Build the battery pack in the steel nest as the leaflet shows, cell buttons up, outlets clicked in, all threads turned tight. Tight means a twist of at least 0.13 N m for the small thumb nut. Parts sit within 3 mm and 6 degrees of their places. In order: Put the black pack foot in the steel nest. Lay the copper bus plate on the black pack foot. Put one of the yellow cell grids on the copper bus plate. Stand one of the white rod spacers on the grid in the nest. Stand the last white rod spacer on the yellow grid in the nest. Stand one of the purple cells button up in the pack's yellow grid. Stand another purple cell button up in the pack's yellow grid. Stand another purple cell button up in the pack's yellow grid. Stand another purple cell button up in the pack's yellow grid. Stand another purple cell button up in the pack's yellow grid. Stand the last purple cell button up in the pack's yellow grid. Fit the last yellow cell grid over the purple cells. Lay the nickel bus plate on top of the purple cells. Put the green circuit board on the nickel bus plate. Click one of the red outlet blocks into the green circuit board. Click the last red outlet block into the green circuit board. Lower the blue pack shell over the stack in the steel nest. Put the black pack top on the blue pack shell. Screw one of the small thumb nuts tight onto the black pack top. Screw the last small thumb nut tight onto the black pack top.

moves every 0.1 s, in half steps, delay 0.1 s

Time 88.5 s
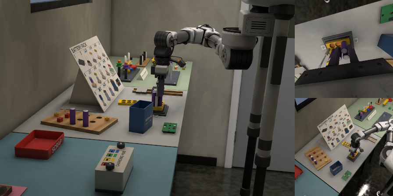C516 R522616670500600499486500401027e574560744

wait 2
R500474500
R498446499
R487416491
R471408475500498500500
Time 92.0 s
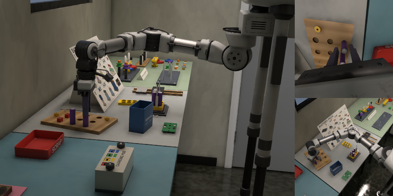C516 R452620612500600500498500400034e508560682

hold
hold
hold
hold
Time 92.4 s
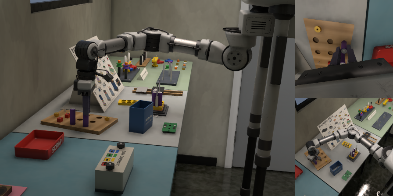C516 R452620612500600500498500400020e508560682

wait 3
R500478500
R504456505
R527440526
R553436550500502500500
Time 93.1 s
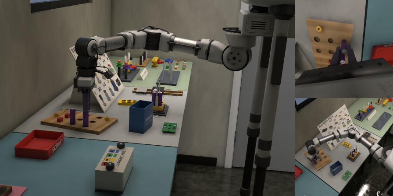C516 R452616612500600500498500400020e509558682

R572442572500504500500
R584450583501504498500
R590460589501504498500
R594464591501504498500
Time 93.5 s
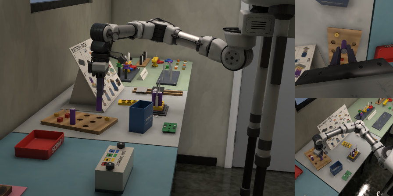C516 R465604625499600500496500400020e517551699

R593468592501504498500
R593470592501504498500
R594474591499506497500
R596474592
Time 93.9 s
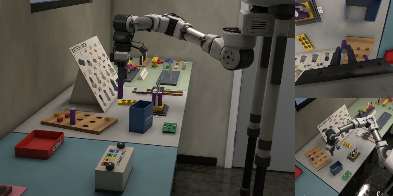C516 R484598643499600500493500400020e533547719

R595476593501504498500
R595478593500504500500
R595482593501506498500
R594484591
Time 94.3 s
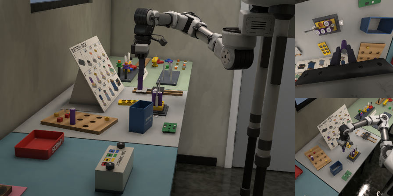C516 R503593662499600500490500400020e555546735

R582490579501504498500e625504539
R569496565e622482524
R549504548500502500500e594482511
R533512532500502500500
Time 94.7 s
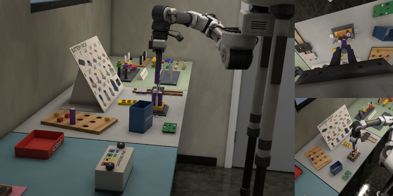C516 R520590678500600500487500401020e581547743

R516516516
R505514507
R500508500
hold
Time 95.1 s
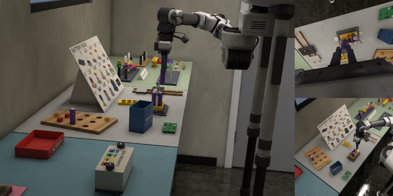C516 R524593683500600500487500401020e589548744

hold
R500500500
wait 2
R498528499
R496560498
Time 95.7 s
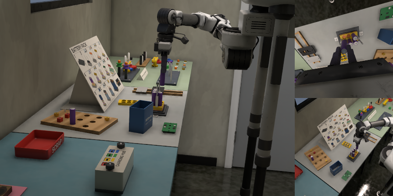C516 R524594683500600500486500401020e589548744

R496588498
R498594499
R500578500
R500550500
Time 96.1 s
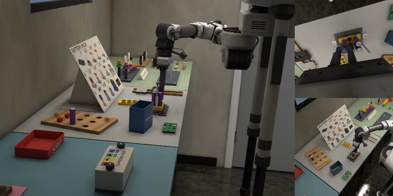C516 R523611682500600500487500401020e588555746

R500524500
hold
hold
R500502500501500498510
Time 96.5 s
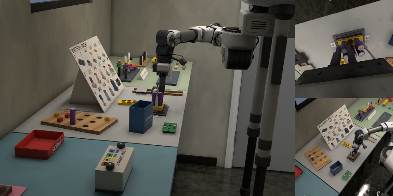C516 R523616682499600500487500401020e587559746

R500502500501500498507
hold
hold
hold
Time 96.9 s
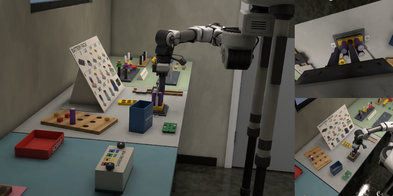C516 R523616682500600501487501401029e587558746

hold
hold
hold
R500478500
R498450499
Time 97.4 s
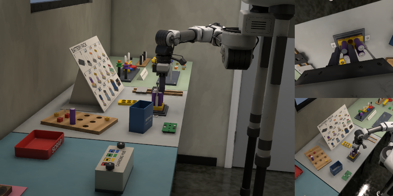C516 R523616682500600501487501401027e587558746

R492420493
R481406485
R449428460500498500500
R418462437500496500500
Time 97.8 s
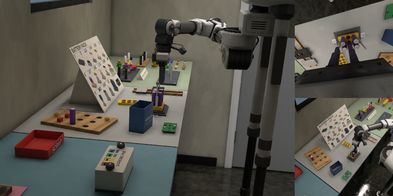C516 R522602681500600501487501401027e585551745

R399492422498496499500
R396502420498496499507
R396506420499496502500
R395510421501496503500
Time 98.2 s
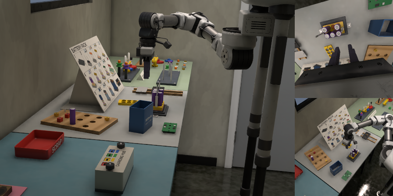C516 R503597667501600500489500401027e559546737

R395512421499496502500
R397514422499496502500
R397516422499496502500
R398520421499496502500
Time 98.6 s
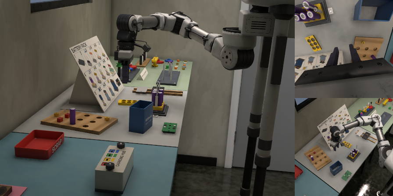C516 R482599651501600500492500400034e537546722

R397522422499496502500
R397524422501496503500
R397526422501496503500
R400528424
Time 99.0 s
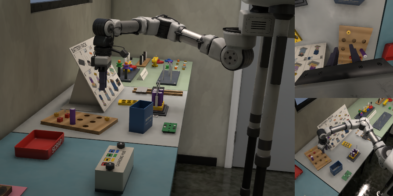C516 R461603635501600500495500400034e520549703

R412526436499496502500
R428524449
R447522464
R462520474502498501500
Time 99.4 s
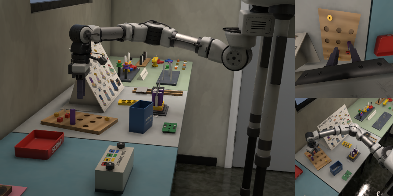C516 R444608621501600500497500400034e509553682

R476518485
R488514493
R494508499
R498502499499500502500
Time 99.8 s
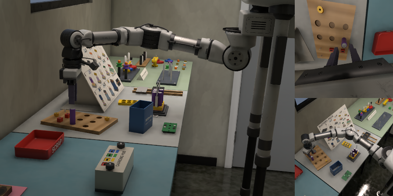C516 R438612617501600500498500400034e507556674

hold
hold
hold
R500516500
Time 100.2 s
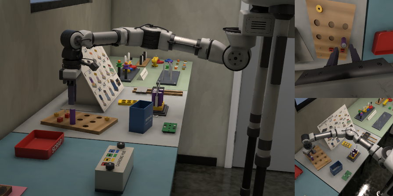C516 R438612617500600500498500400034e507556675

R498532499
R498538499
R500530500
R502518501
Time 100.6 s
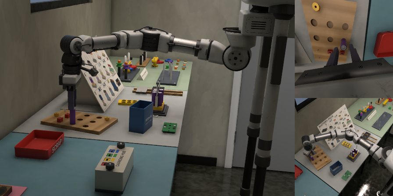C516 R438617616500600500498500400034e507558675

hold
hold
R500500500500500500477
hold
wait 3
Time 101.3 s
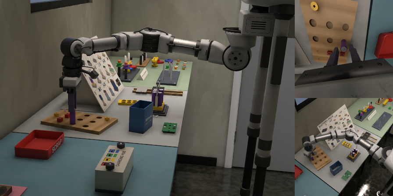C516 R438619617500600500498500400034e507559675

hold
hold
hold
R500478500
R503456506
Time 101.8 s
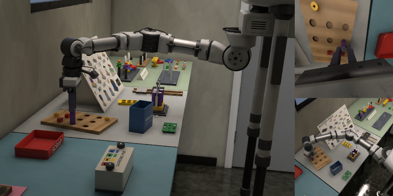C516 R438619617500600500498500400020e507559675

R520438534500502500500
R542436564
R568442583500504500500
R587452587
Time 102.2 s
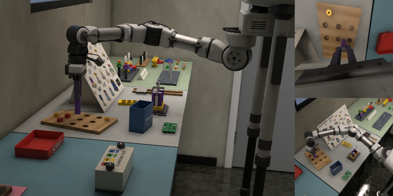C516 R443607625499600500497500400020e509553683

R599460586501504498500
R604464585499504497500
R607468584499506497500
R609470580e589472595
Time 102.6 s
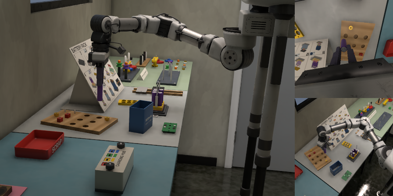C516 R463599642499600500494500400020e522547706

R610472579501504498500
R611474577501504498500
R613476576501506498500
R614478574
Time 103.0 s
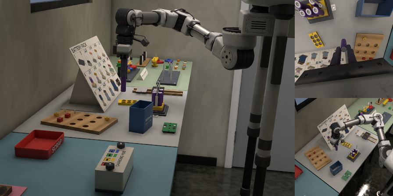C516 R485593658499600500491500400019e542542725

R615482573501504498500
R615484568499506497500
R608490557
R593496542500504500500
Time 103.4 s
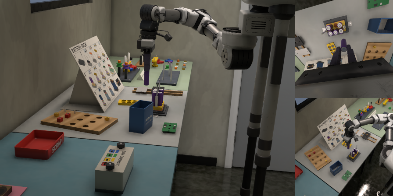C516 R509589673500600500487500401019e566542738

R572506523
R548512508
R525514500499500497500
R508514498
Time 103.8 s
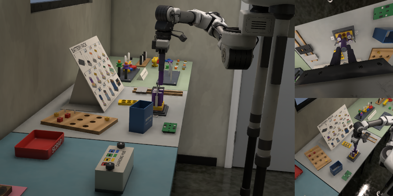C516 R522591677499600500487500401019e582545743

R500510500
hold
R500500500
hold
hold
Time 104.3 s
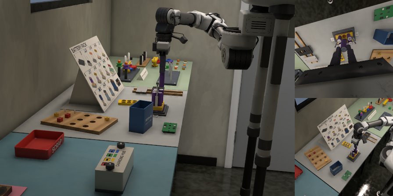C516 R522592677500600500486500401019e582546743

R498524499
R496552498499500502500e502520505
R498578499e502534508
R498586499e499536506
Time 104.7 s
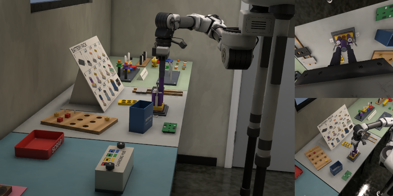C516 R522599676500600499486499401019e582548744

R500572500
R500546500
R500520500
hold
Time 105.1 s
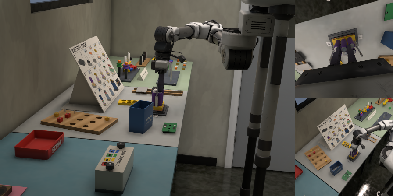C516 R522612676499600499486499401019e582555745

hold
R500500500500500500510
R500500500498500499507
hold
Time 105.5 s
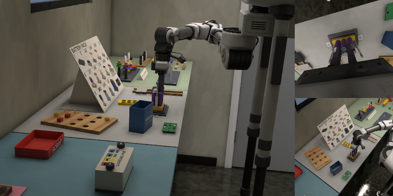C516 R522613676499600499487499401019e581555745

hold
hold
hold
hold
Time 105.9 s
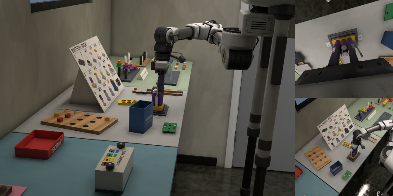C516 R522612676500600499486499401026e582555745

hold
R500476500
R498450504
R481436514502498501500
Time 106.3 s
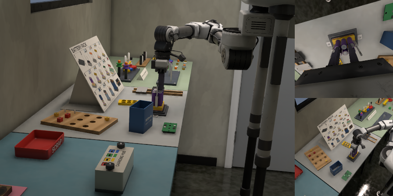C516 R522609676500600499487499401026e582555745

R459446528502496501500
R432492545500494500500
R415542558500492500540
R408574563501492498540
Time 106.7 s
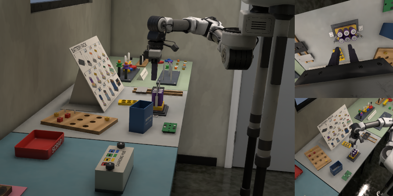C516 R512603683500600499490499401026e580551744

R412582561502492501540
R424578552502492501540
R439570544502492501529
R455556532
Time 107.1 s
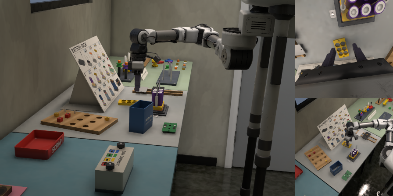C516 R495619695501600499495499400061e572560743

R468542521
R483528511502498501500
R490518506
hold
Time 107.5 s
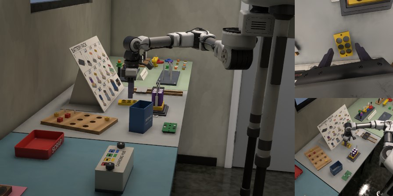C516 R489627699501600500498500400068e568565743

hold
R500500500
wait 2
R501518498
R501534498
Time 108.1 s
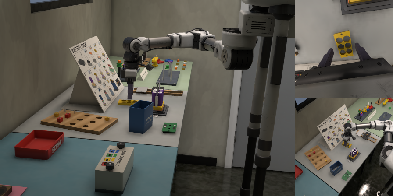C516 R489627699500600500498500400068e568565743

R501540498
R500532500
R500518500
R502508501
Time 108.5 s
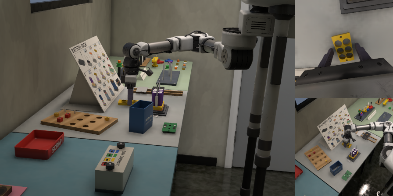C516 R489634699500600500498500400068e567569743

hold
R500500500500500500473
hold
hold
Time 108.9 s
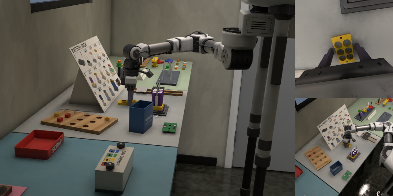C516 R489635699500600500498500400068e568569743

hold
hold
hold
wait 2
R503476499500504500500
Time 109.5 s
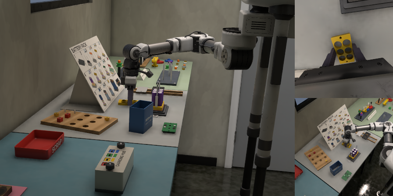C516 R489635699500600500498500400050e567569743

R507450495500512500500
R522420485500536500500
R539404471500562500500
R553402463500584500500
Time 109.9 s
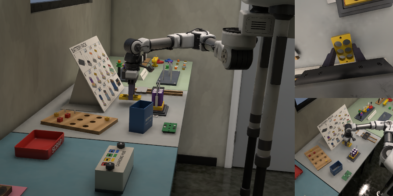C516 R491626697500600500486500401050e569564743

R560414458498594499500
R561426456498596499500
R561432456498598499500
R561438456498598499500
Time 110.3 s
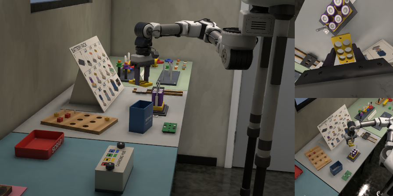C516 R503608689500600500431500428050e575552743

R560444458498596499500
R553456463498586499500
R545468468498572499500
R531484476498552499500
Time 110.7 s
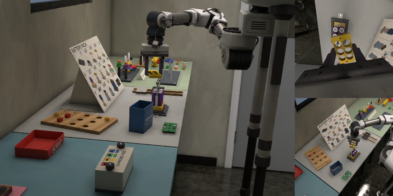C516 R514596681499600501401500486050e582539741

R520498484498534499500e504500500
R511508492498518499500e493524508
R504512497e490532510
Re493520505
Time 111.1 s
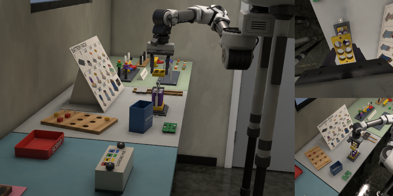C516 R519595677500600500401500513050e584538741

hold
hold
hold
hold
R498510495
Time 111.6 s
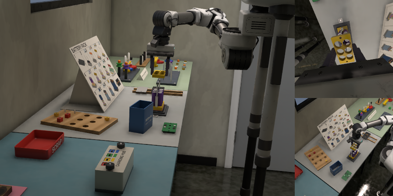C516 R519596677500600500401500514050e583540742

R495520488
R497526489
R497526496
R500526500
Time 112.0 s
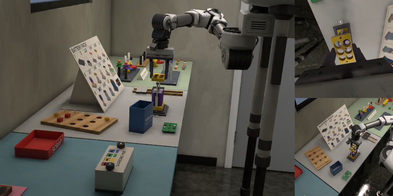C516 R519600675500600500401500514050e581541741

R500526500
R500524500502500501500
R500518500
R500510500
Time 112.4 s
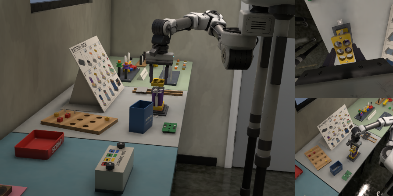C516 R519605675500600500401500514050e580543742

hold
hold
hold
R498516499
R498534499
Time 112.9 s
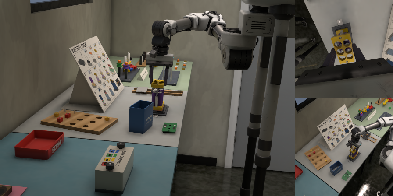C516 R519606675500600500401500514050e580544742

R499538497
R501530498
R500524500
R500522500
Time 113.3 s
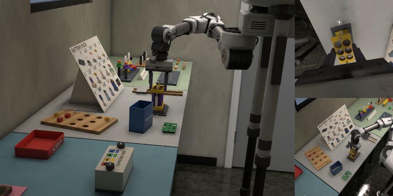C516 R519612675500600500401500514050e578546742

R500514500
hold
hold
R500500500500500500512
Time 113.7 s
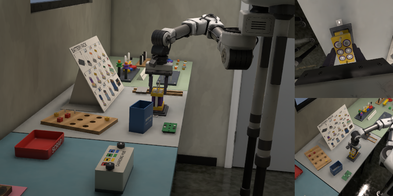C516 R519615675500600500401500514050e578547743

hold
hold
hold
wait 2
R500476500
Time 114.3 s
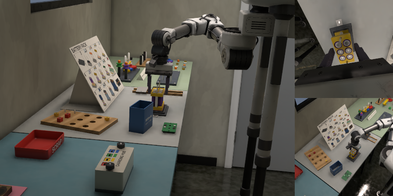C516 R519615675500600501401500514062e578547743

R499450502
R496422511
R493414528
R486444567
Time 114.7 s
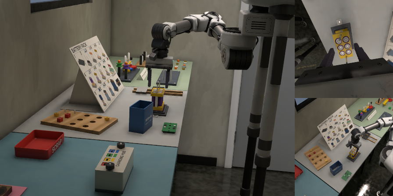C516 R518606676499600501401499514062e580544742

R477488604498498499500
R473522624
R472534626500498500503
R473540624
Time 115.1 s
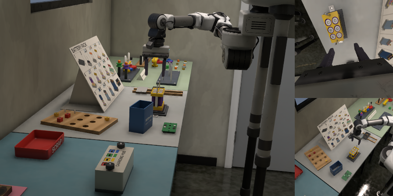C516 R514601694500600499401500513062e590546744

R471542623
R472546621
R472550621
R473552620502498501500
